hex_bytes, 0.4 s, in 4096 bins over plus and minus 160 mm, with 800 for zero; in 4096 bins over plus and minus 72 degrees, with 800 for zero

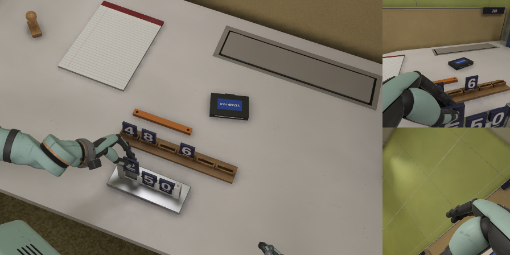R 164 815 237, -82 -16 55, 57 -28 77, 81, tips 13 -10 103, 18 89 104, 3 90 105. L -57 1058 569, 66 73 -19, -28 1 -96, 2, tips 12 -33 105, 18 -46 106, 3 -48 105. Camera 1168, 7 84 53, 100 -8 0

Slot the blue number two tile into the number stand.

8008008008008008000008008008008008008008008008007B68028648128057FDFFF800800800800800800800800800
